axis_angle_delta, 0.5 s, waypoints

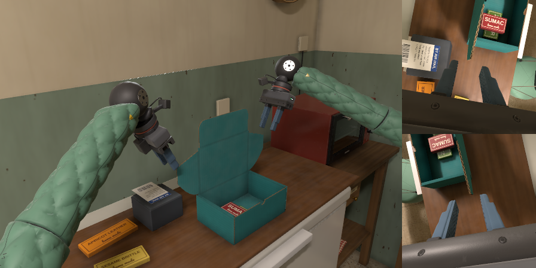R 746 -505 245, 6 46 -89, 99 -14 -1, 36. L 803 -96 241, -7 -45 -89, -99 13 1, 36. Base. Camera 230 390 594, 64 -69 -35, -74 -67 -3

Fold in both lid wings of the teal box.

right position: 0.4 2.4 -5.5; rotation: -0.97 0.24 -0.05 0.5
left position: -0.4 -2.6 -5.2
base: 0.0 0.0 0.0
